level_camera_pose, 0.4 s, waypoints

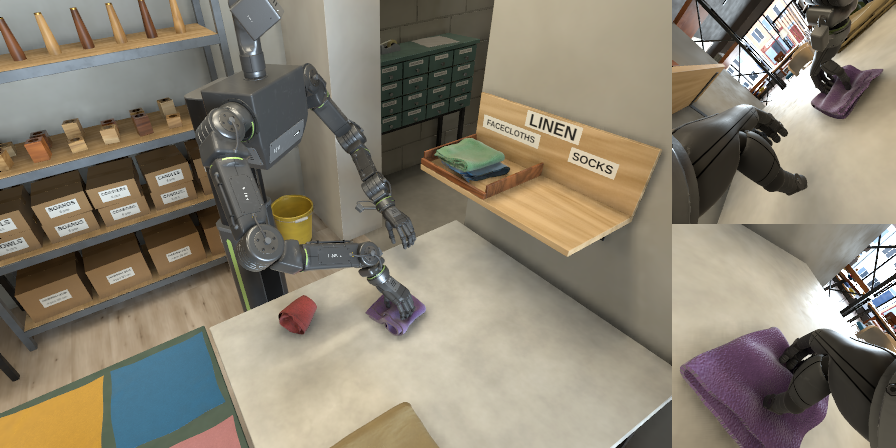R 110 882 795, 0 100 0, 87 0 -49, 45, tips 12 11 105, 17 68 105, 3 68 105, -10 65 103, -23 66 92. L 141 816 1008, 17 94 -29, -48 34 81, 55, tips 12 -6 104, 18 -73 105, 3 -73 105, -11 -74 102, -23 -75 92. Base. Camera 907, -4 58 81, 100 8 0
R528721449500600500587500451045t500500500i500500500m500500500r500500500l500500500 L535704502517594471452534581055t500500500i500500500m500500500r500500500l500500500 B500500500

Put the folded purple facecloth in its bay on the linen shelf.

R528721449500600500587500451070t501488500i500513499m500512500r500517499l500512498 Lm500501500
